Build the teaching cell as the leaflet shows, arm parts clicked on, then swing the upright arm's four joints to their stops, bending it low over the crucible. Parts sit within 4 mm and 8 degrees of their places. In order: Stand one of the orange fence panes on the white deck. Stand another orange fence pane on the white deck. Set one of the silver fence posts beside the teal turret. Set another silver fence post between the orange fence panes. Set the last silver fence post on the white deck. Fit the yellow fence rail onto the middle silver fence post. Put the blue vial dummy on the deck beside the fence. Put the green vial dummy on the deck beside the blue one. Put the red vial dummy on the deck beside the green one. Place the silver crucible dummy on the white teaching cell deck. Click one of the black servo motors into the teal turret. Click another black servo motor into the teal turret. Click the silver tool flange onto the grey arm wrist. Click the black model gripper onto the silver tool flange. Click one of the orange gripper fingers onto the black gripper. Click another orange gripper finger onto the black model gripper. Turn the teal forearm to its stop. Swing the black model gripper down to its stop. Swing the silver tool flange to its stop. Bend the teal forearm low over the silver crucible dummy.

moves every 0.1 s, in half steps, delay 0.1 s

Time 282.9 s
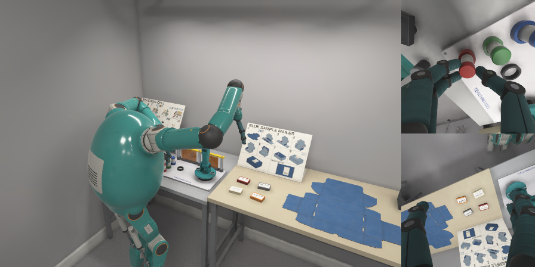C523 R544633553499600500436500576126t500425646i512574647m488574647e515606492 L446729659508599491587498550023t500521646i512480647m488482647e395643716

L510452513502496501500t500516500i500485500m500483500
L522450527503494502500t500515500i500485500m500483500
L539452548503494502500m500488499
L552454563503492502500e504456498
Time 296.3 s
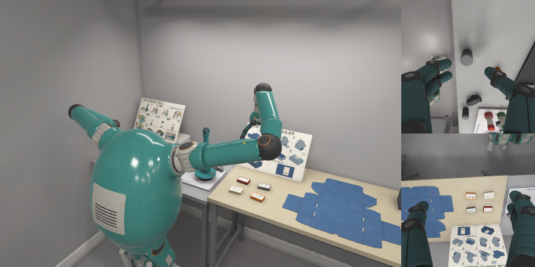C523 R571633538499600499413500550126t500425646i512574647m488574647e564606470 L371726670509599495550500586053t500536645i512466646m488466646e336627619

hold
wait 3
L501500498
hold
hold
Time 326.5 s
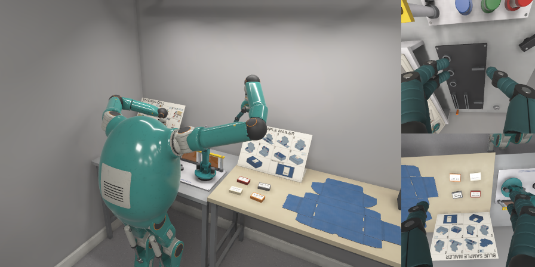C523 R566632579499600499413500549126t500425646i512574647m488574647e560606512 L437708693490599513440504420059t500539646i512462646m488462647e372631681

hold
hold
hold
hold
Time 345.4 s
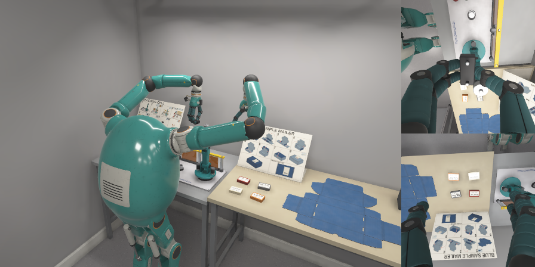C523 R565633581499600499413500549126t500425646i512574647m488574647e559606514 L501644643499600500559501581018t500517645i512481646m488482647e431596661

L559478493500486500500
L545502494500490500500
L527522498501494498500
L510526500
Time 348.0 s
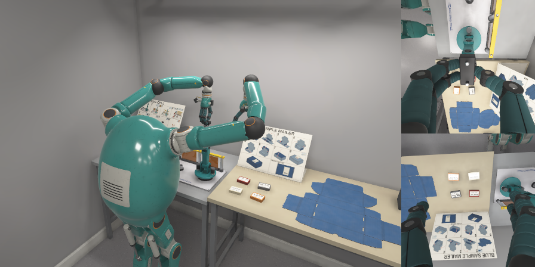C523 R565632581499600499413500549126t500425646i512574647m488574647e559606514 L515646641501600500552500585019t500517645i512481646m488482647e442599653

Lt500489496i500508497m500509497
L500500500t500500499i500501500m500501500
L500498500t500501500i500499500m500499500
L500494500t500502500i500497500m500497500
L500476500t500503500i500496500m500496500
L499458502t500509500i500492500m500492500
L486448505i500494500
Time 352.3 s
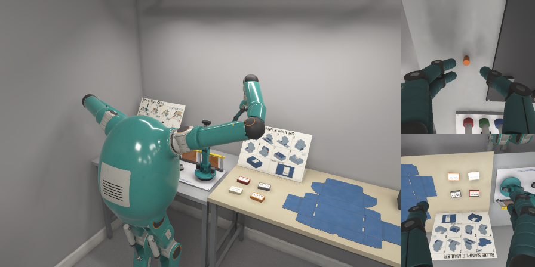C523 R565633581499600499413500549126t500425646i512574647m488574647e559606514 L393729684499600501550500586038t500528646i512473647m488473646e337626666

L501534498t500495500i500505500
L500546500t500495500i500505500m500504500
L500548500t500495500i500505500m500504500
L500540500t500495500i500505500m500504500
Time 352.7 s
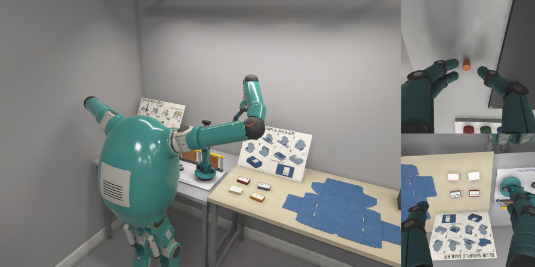C523 R565633581499600499413500549126t500425646i512574647m488574647e559606514 L393737684499600501550500586029t500523645i512477647m488477646e338630668

L500528500t500495500i500505500m500504500
L500514500t500495500i500505500m500504500
L500504500t500495500i500505500m500504500
Lt500495500i500505500m500504500
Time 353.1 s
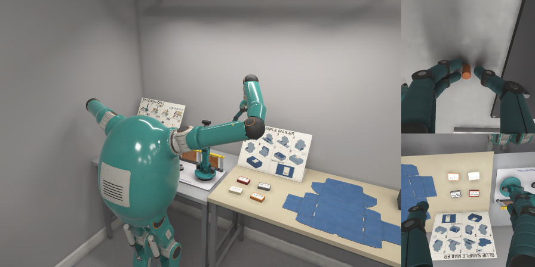C523 R565632581499600499413500549126t500425646i512574647m488574647e559606514 L393742684499600501551500586018t500517645i512483647m488482646e340633669

Lt500495500i500505500m500504500
Lt500495500i500505500m500504500
Lt500495500i500505500m500504500
Lt500495500i500505500m500504500
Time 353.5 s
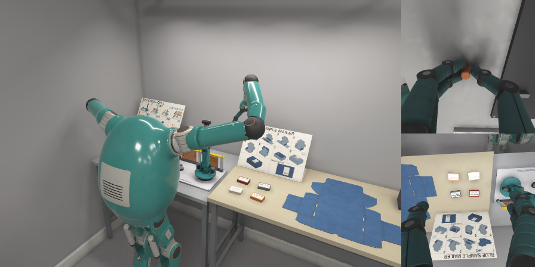C523 R565633581499600499413500549126t500425646i512574647m488574647e559606514 L393742684499600501551500586007t500511646i512489647m488486646e340633669

Lt500500499i500506500m500502500
Lt500501500i500506500m500499500
Lt500495498i500503498m500503499
Lt500492497
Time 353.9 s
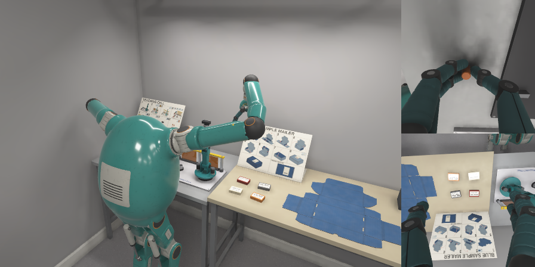C523 R565633581499600499413500549126t500425646i512574647m488574647e559606514 L393742684499600501550500586005t500512646i512493648m488487647e340633669

Lt500494498
L500492500i500502498m500505498
L503474500i500503499
L510456497
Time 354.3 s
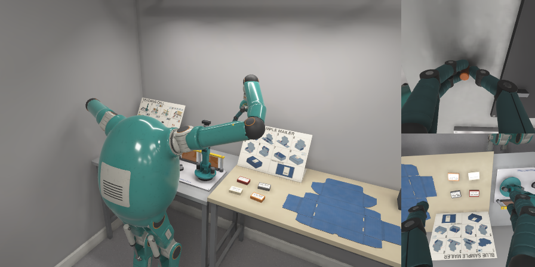C523 R565633581499600499413500549126t500425646i512574647m488574647e559606514 L393739684499600501550500586003t500509645i512493646m488487647e339632669

L522446492t500496498
L537440485
L556434480t500495498
L568430474m500505498e531478519
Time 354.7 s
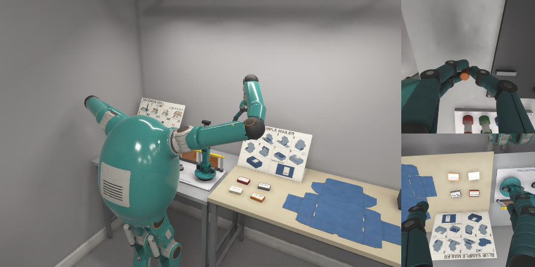C523 R565632581499600499413500549126t500425646i512574647m488574647e559606514 L401727681499600501550499587003t500509645i512493646m488487647e340628669

L575428472
L575430472m500506498
L575432472499500502500
L576432473t500494498
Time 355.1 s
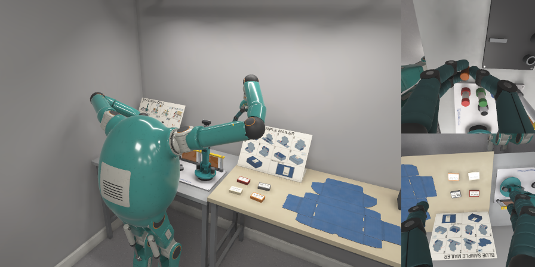C523 R565632581499600499413500549126t500425646i512574647m488574647e559606514 L417711675499600501550499587002t500509645i512493646m488487647e349624674

L578432472
L578432472m500507498
L576432473i500503499
L575432472m500507497e573470516
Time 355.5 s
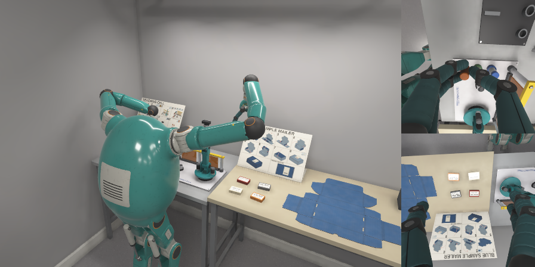C523 R565633581499600499413500549126t500425646i512574647m488574647e559606514 L432698670499600501550500587002t500509645i512493646m488487647e360621679

L576432473e577466512
L578432472
L576432473
L576432473
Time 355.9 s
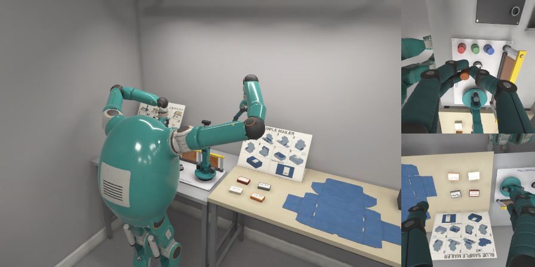C523 R565633581499600499413500549126t500425646i512574647m488574647e559606514 L451681663499600501550500587002t500509645i512493646m488487646e380613681

L578430472
L578430472
L576432473
L575434472
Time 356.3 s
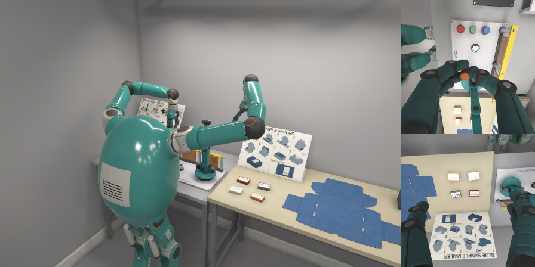C523 R565633581499600499413500549126t500425646i512574647m488574647e559606514 L468666658499600501549500587002t500509645i512493646m488487646e398607679

L576432470
L578432472
L576432473500500500500
L576432473
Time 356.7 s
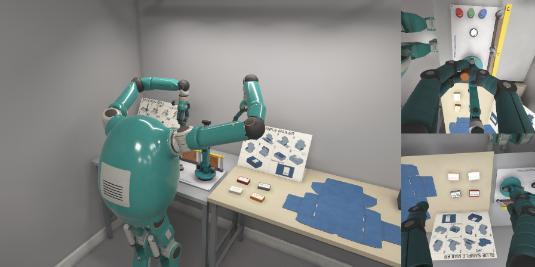C523 R565632581499600499413500549126t500425646i512574647m488574647e559606514 L483653652499600501549500587002t500509645i512493646m488487646e410601674

L578434472i500501499
L580436471
L583440471
L583448471498500499500
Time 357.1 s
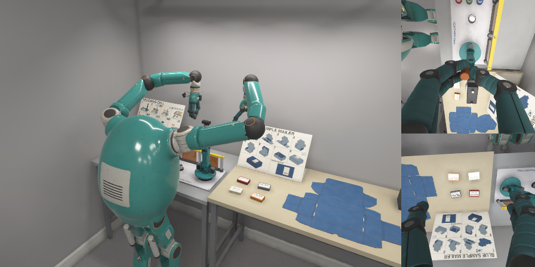C523 R565632581499600499413500549126t500425646i512574647m488574647e559606514 L500639647499600501549500587002t500509645i512493646m488487646e427595663

L580460471
L571476474
L555500482
L536518490
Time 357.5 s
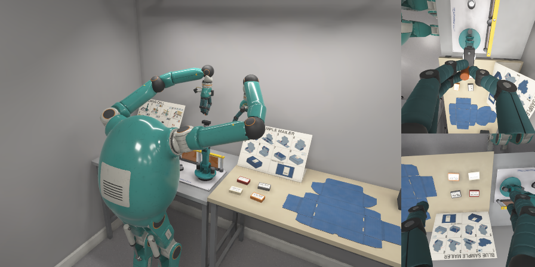C523 R565633581499600499413500549126t500425646i512574647m488574647e559606514 L517632640499600500549501587002t500509645i512493646m488487646e446594644

L518526496
L506526499
hold
L500504500
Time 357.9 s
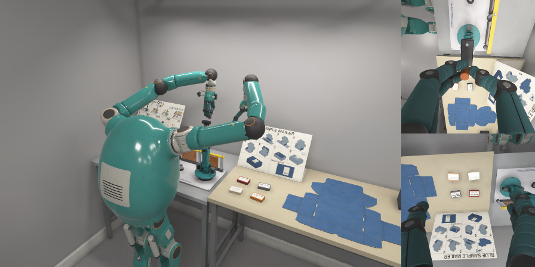C523 R565633581499600499413500549126t500425646i512574647m488574647e559606514 L520637640499600500549500587002t500509645i512493646m488487646e448596644

hold
hold
L496504505498500499500
L495506506497500498500
L498506506
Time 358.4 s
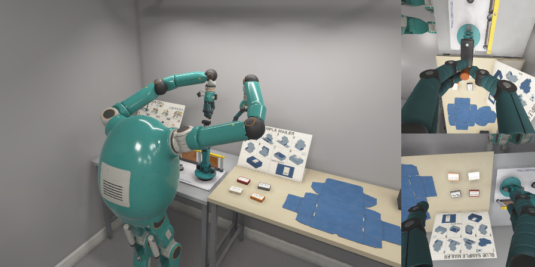C523 R565633581499600499413500549126t500425646i512574647m488574647e559606514 L519637640500600500549500587002t500509645i512493646m488487646e447597646

L500506500t500494497i500502500m500508497
L500508500
L500512500
L500512500
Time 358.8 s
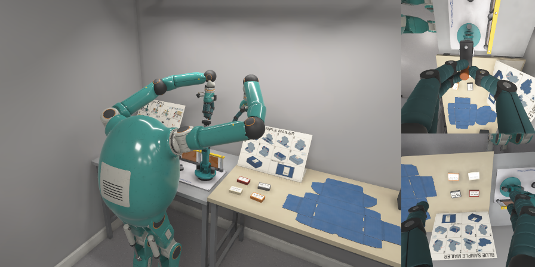C523 R565633581499600499413500549126t500425646i512574647m488574647e559606514 L519639640501600499549500587002t500509645i512493646m488487646e446597647

L500512500
L500512500
L500512500
L499508502
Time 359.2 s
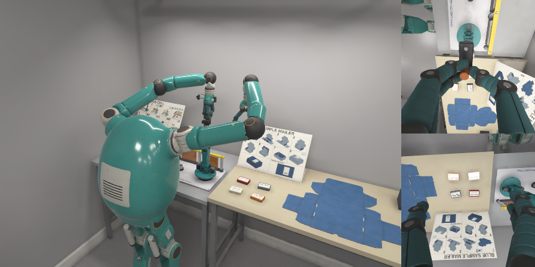C523 R565633581499600499413500549126t500425646i512574647m488574647e559606514 L519641640501600499549501587002t500509645i512493646m488487646e446598648

hold
hold
L499502502
L499498502
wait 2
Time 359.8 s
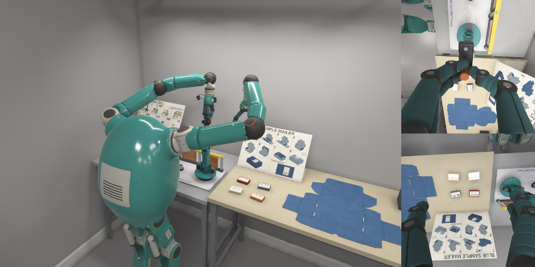C523 R565633581499600499413500549126t500425646i512574647m488574647e559606514 L519641640501600499549501587002t500509645i512493646m488487646e446598648

L499500502t500496498m500506498
Lt500499500i500501500m500502500
Lt500501500i500499500m500499500
L499494502t500502500i500498500m500498500
L499476502t500503500i500496500m500497500
L498458503500498500500t500504500i500495500m500496500
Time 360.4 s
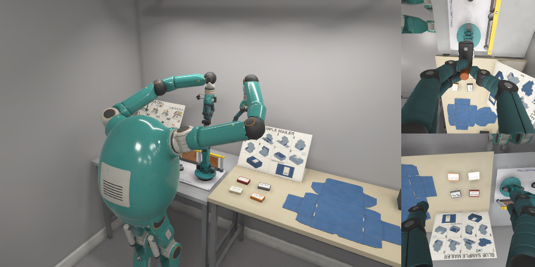C523 R565633581499600499413500549126t500425646i512574647m488574647e559606514 L519639641500600499549501587007t500511645i512491646m488484647e446598647

L484456511497488500500t500512500i500486500m500489499
L467466523497478500500i500488500m500488499
L448492541497468500500m500494500
L434520553494464501500t500504500m500501500
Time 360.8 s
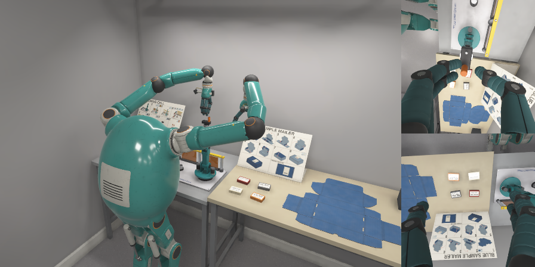C523 R565632581499600499413500549126t500425646i512574647m488574647e559606514 L513633645501600498536502593029t500522645i512479647m488473646e440594651

L427538555493462499500
L427542555494462501500
L428542553494462501500m500502500
L430542552493462499500e415510551
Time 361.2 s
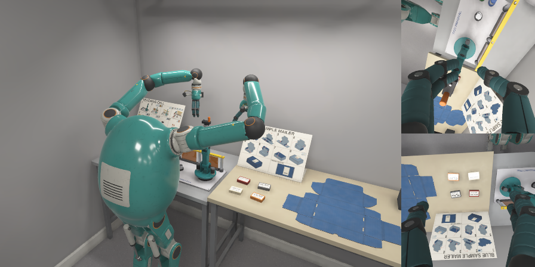C523 R565633581499600499413500549126t500425646i512574647m488574647e559606514 L497642657503600494508506599029t500524645i512478647m488477646e422597667

L428542553494462498500e413512544
L428542553496462499500
L430542552496462499500
L431544553494462498500
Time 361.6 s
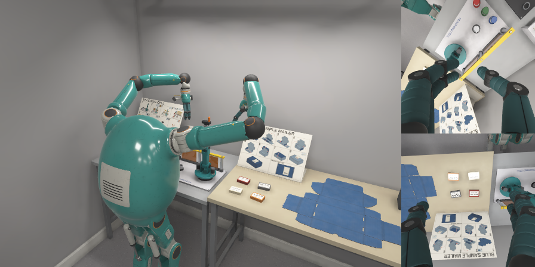C523 R565632581499600499413500549126t500425646i512574647m488574647e559606513 L481651668507599491480510597029t500524645i512478647m488478646e404600676

L430544555494462498500
L428544553496462499500
L428542553497462498500
L430542552496462495500
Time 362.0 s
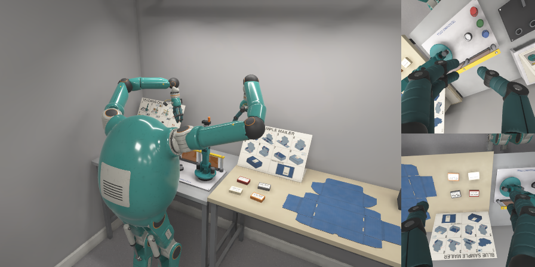C523 R565633581499600499413500549126t500425646i512574647m488574647e559606513 L466660680512599490453514587029t500524645i512478647m488478646e385605679

L430544552496462495500
L431544553497462498500
L430542555497462498500
L430542552496462495500
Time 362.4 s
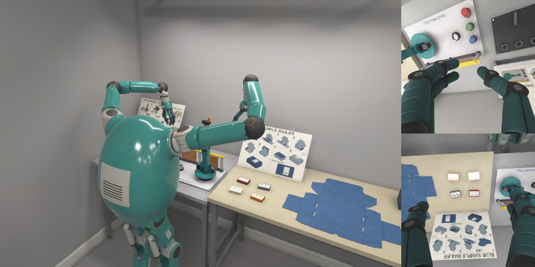C523 R565633581499600499413500549126t500425646i512574647m488574647e559606513 L451670691517598492431518570029t500524645i512478647m488478646e368610678

L430544552499462494500e432512483
L430544552499462494500e439510481
L430542552498462496500
L428542553499462494500
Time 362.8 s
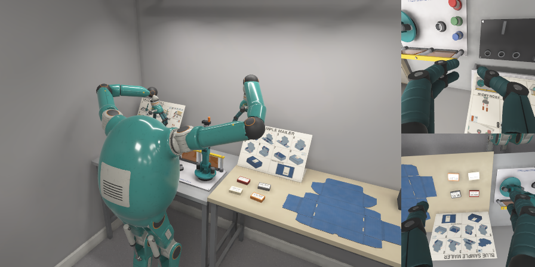C523 R565632581499600499413500549126t500425646i512574647m488574647e559606513 L435679702523597496415522547029t500524645i512478647m488478646e354613674

L431544553499462494500
L431542553499462494500
L430542552501462496500
L430544552501462496500
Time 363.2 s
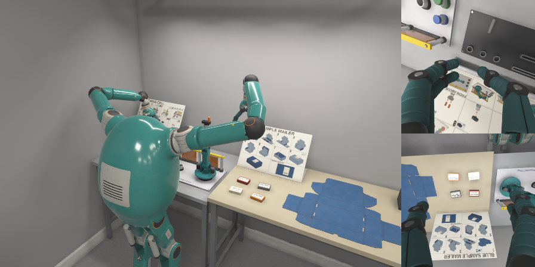C523 R565633581499600499413500549126t500425646i512574647m488574647e559606514 L420689713527596503406526521029t500524645i512478647m488478646e344616670

L431544553501462496500
L431544553502460494500
L430544552502460494500
L430544552502462494500
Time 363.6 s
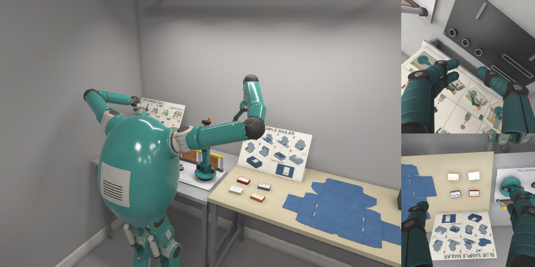C523 R565633581499600499413500549126t500425646i512574647m488574647e559606514 L404698725529595513405530494029t500524645i512478647m488478646e339619666

L431544550504462495500e489508494
L430544552502462497500e494510498
L431542553504462495500e497512500
L432544551504462495500
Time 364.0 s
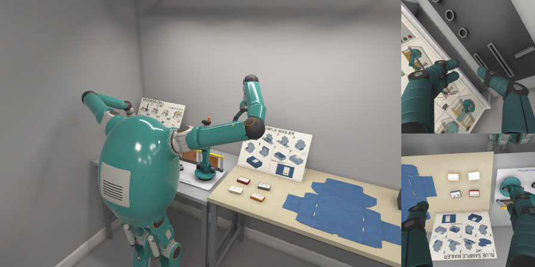C523 R565632581499600499413500549126t500425646i512574647m488574647e559606513 L389707736527594522411533468029t500524645i512478647m488478646e337621666

L432546551505460496500
L431548550504460498500
L431544553504462498500
L431544553505462496500
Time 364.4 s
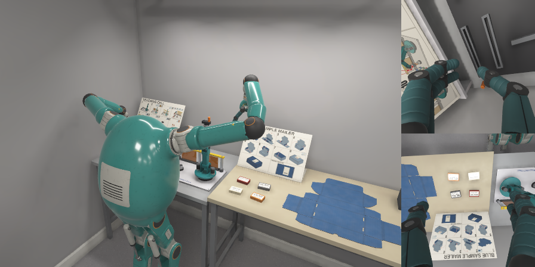C523 R565633581499600499413500549126t500425646i512574647m488574647e559606514 L375716745522592531423536448029t500524645i512478647m488478646e338625667

L434544550505464496500
L436540547504466498500
L448532538504470498500
L461526531503476500500
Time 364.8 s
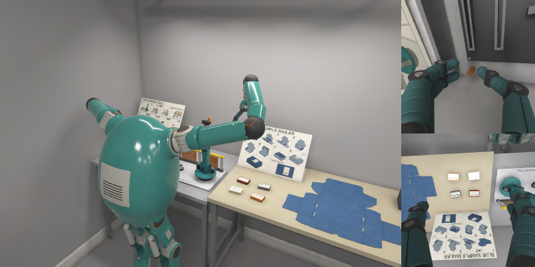C523 R565632581499600499413500549126t500425646i512574647m488574647e559606513 L361725756515591539439540431029t500524645i512478647m488478646e340633670

L469520524503484500500
L475516519503490500500
L484510511502494501500
hold
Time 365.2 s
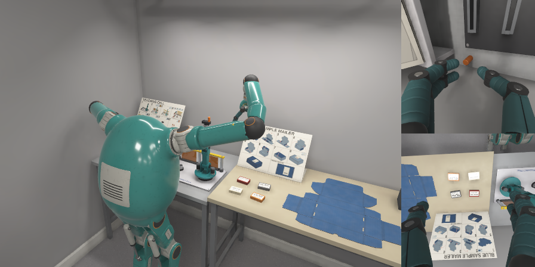C523 R565632581499600499413500549126t500425646i512574647m488574647e559606513 L354729761511590542448541425029t500524645i512478647m488478646e344639672

hold
hold
L500508510498500499500
L502518517496500499500
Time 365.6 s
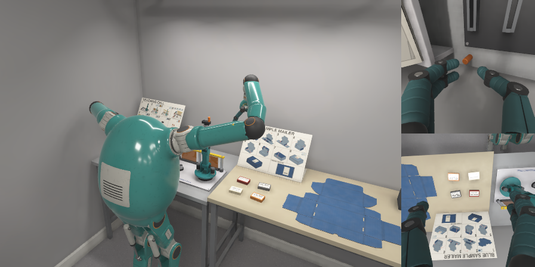C523 R565632581499600499413500549126t500425646i512574647m488574647e559606513 L354729762511590542448541425029t500524645i512478647m488478646e345640672

L505532516496500499500
L505536516
L505534514
L503528510
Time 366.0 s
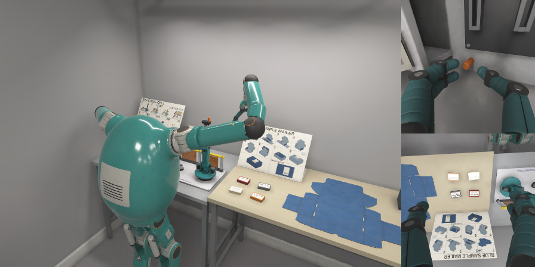C523 R565633581499600499413500549126t500425646i512574647m488574647e559606514 L355736765511591540448539424029t500524645i512478647m488478646e352650675

L499522507
L499516504
hold
hold
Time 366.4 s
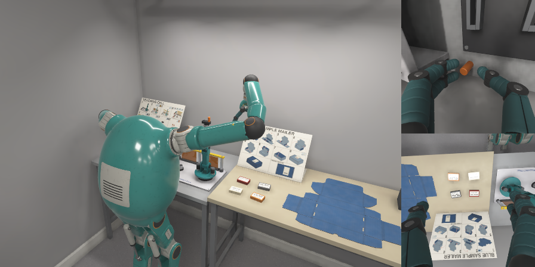C523 R565633581499600499413500549126t500425646i512574647m488574647e559606513 L355739766511591540448540424029t500524645i512478647m488478646e355654675

L500500500
hold
Lt500496500i500504500m500503500
Li500505500m500504500
L500502500t500496500i500505500m500504500
L500502503t500496500i500505500m500504500
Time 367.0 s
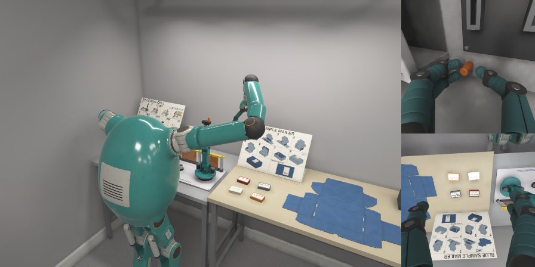C523 R565633581499600499413500549126t500425646i512574647m488574647e559606513 L355739766511591540448540424022t500520645i512482647m488481646e355654675

L500504503t500496500i500505500m500504500
Lt500496500i500505500m500504500
Lt500496500i500505500m500504500
L500500500t500496500i500505500m500504500
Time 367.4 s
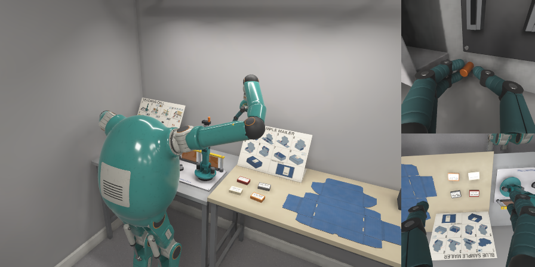C523 R565633581499600499413500549126t500425646i512574647m488574647e559606513 L355740766511591540448540424012t500515645i512487647m488485646e356655676

Lt500496500i500505500m500504500
Lt500496500i500505500m500504500
Lt500501500i500503500m500505500
Lt500498499i500502499m500501499
